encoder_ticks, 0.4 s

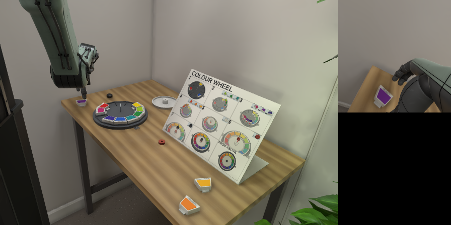R joints -95 23 67 14 -56 -23, -38 638 77, 0 -1 -100, -41 91 0, 85, tips 20 4 149, 31 108 150, 8 108 150, -14 48 80. Torso joints 843. Base. Camera 308 -566 615, 7 88 -47, 100 -5 5
965,2314,2815,2206,1406,1787,85,20,4,149,31,108,150,8,108,150,-14,48,80,843,0,0,2048

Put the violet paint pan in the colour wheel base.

934,2326,2758,2128,1476,1917,85,20,3,149,31,108,150,8,108,150,-14,48,80,843,0,0,2048
